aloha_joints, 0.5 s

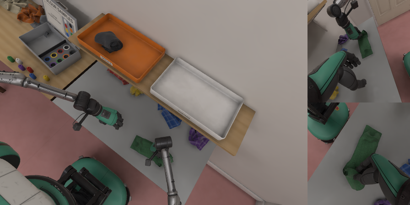R joints 66 48 -67 97 66 -93 -41, 476 -251 52, -4 -65 -76, 6 76 -65, 0, tips 16 36 126, 21 53 126, 2 51 126, -12 47 122, -27 49 109. L joints -54 133 52 119 107 -30 -12, 434 56 142, -1 0 -100, -34 94 0, 49, tips 15 -15 124, 21 -79 126, 4 -79 126, -13 -80 122, -27 -82 109. Torso joints 224. Base. Camera 322 -179 978, 38 15 -91, 58 -81 11
[-0.948, 2.325, 0.908, 2.069, 1.866, -0.525, -0.207, 0.51, 0.015, -0.015, 0.124, 0.021, -0.079, 0.126, 0.004, -0.079, 0.126, -0.013, -0.080, 0.122, -0.027, -0.082, 0.109, 1.153, 0.832, -1.165, 1.698, 1.157, -1.624, -0.717, 0.00, 0.016, 0.036, 0.126, 0.021, 0.053, 0.126, 0.002, 0.051, 0.126, -0.012, 0.047, 0.122, -0.027, 0.049, 0.109, 0.224, 0.000, 0.000, 0.000]

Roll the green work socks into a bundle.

[-0.948, 2.325, 0.909, 2.069, 1.866, -0.525, -0.207, 0.52, 0.015, -0.014, 0.124, 0.021, -0.079, 0.126, 0.004, -0.079, 0.126, -0.013, -0.080, 0.122, -0.027, -0.082, 0.109, 1.166, 0.766, -1.232, 1.694, 1.078, -1.643, -0.807, 0.00, 0.021, 0.086, 0.097, 0.018, 0.024, 0.112, 0.005, 0.036, 0.118, -0.012, 0.047, 0.122, -0.027, 0.049, 0.109, 0.224, 0.000, 0.000, 0.000]
